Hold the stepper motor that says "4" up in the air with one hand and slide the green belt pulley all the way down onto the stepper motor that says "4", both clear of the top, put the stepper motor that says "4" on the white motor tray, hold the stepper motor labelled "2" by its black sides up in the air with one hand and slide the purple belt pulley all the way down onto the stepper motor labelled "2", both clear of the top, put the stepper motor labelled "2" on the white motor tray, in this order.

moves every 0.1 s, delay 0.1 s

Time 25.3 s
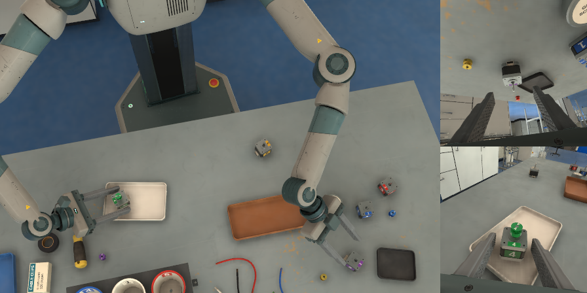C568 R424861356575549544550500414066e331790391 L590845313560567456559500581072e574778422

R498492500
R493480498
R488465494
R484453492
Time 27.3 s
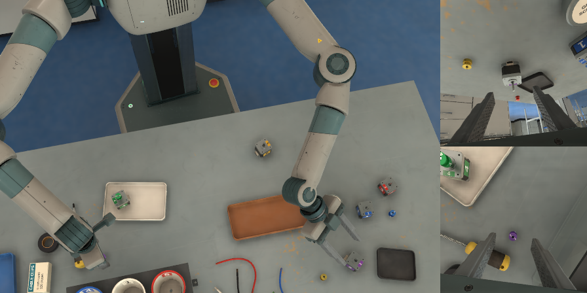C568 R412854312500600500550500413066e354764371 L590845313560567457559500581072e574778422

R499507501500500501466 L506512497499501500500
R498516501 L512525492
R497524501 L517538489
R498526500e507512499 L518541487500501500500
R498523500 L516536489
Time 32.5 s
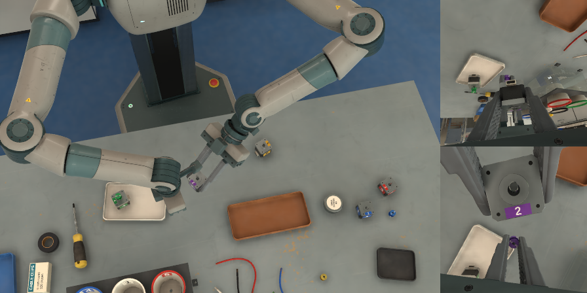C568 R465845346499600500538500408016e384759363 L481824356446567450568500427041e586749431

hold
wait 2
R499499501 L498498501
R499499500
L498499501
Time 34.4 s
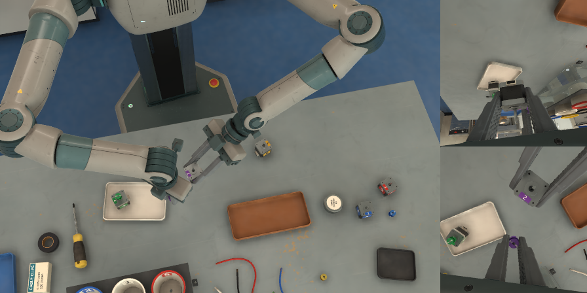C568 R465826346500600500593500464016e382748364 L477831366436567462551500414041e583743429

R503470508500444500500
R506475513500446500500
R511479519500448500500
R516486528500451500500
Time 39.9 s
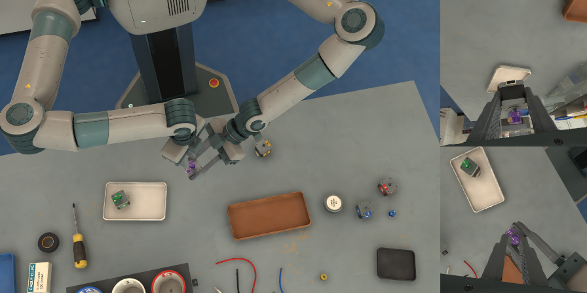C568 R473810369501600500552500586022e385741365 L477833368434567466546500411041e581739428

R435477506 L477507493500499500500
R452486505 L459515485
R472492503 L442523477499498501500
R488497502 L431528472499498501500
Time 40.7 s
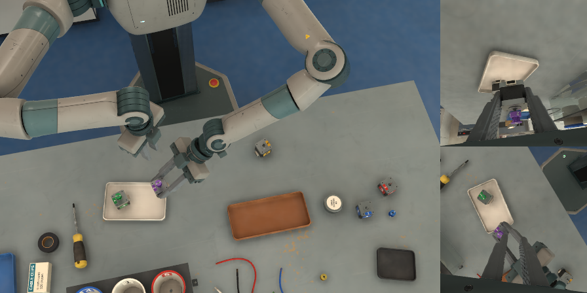C568 R452802371501600500552500586022e367738369 L447846356435567464549501413041e560767411

L484540495
L495533499
L500524501
L501515501
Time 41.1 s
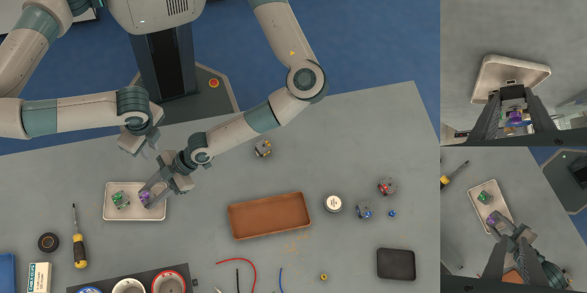C568 R452802371500600500552500586022e367738369 L441859353435567463549501413041e555779411

hold
hold
hold
hold
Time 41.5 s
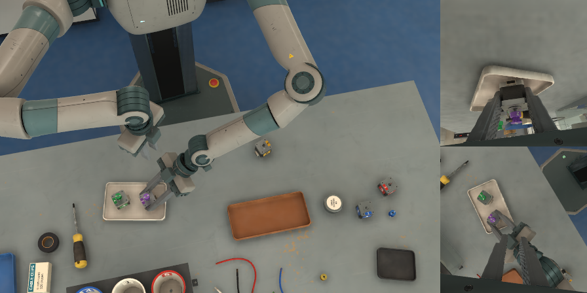C568 R452802371500600500552500586022e367738369 L441861353435566463550500413041e555780411

hold
hold
R501499501
R502499501
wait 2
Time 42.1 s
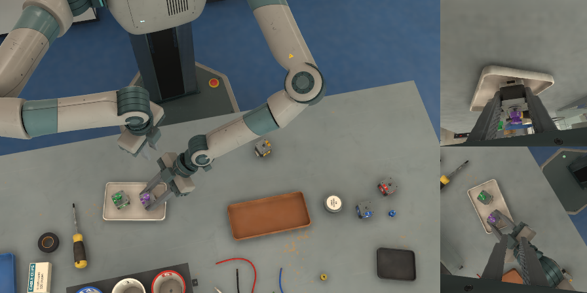C568 R452802371500600500552500586022e367738369 L441861353435566463549500413041e555780411

hold
hold
L500498501500500500500
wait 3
L500499502500500500525
hold
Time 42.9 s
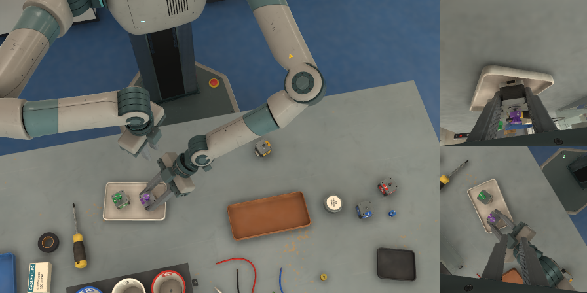C568 R452802371500600500552500586022e367738369 L441861353435566463549500413047e555780411

hold
hold
L502496502
L506486504
L510474506
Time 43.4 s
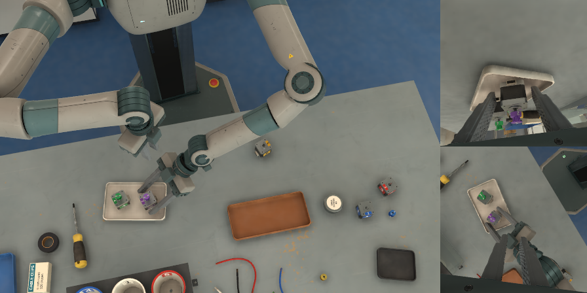C568 R452802371500600500552500586022e367738369 L441861353435566463549500413066e555779411

L513461509
L516452510
L517445512
L520441513
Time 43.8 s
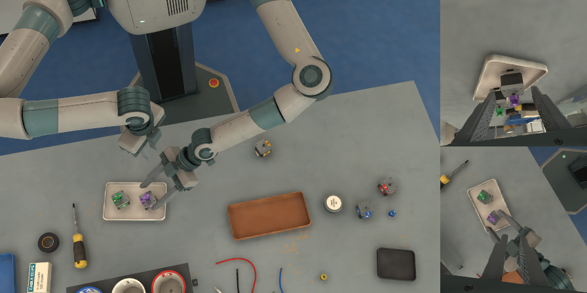C568 R452802371500600500552500586022e367738369 L445850355435566463550500413066e562769413

L523437515
L525439516
L523447515
L517460512
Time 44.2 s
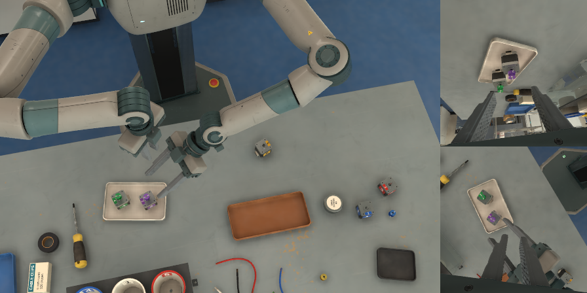C568 R452802371500600500552500586022e367738369 L453830359435566463550500413066e570752417

L510476508
R500499501
hold
hold
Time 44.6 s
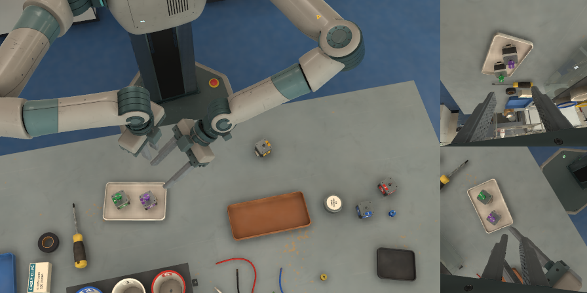C568 R452802371500600500552500586022e367738369 L456823361435566463550500413066e572746419

hold
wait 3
L501499501
hold
hold
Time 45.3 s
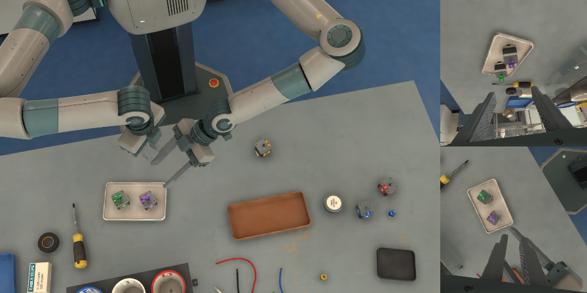C568 R452802371500600500552500586022e367738369 L456822361435566463549500413066e572746419

hold
hold
hold
hold
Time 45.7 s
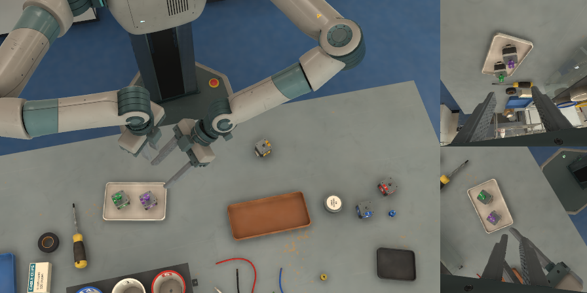C568 R452802371500600500552500586022e367738369 L456822361435566463549500413066e572746419

hold
hold
hold
hold
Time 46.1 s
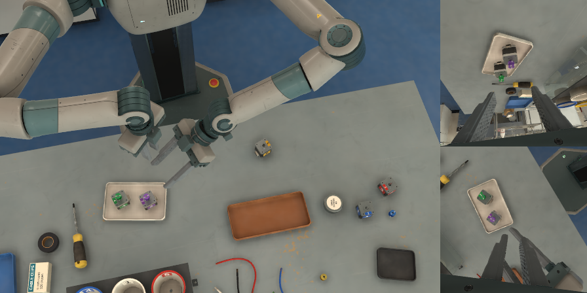C568 R452802371500600500552500586022e367738369 L456822361435566463549500413066e572746419

done
